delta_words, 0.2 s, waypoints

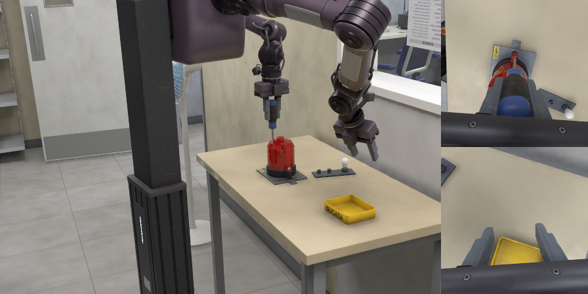R 381 531 1516, 36 87 35, 70 0 -71, 55. L 150 498 1866, 0 100 0, 90 0 44, 29. Base. Camera 1476, -2 31 95, 100 5 0

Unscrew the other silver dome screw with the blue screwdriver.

R near 1 L right 1 down 1 near 1 cw 52 close 29 B500499500
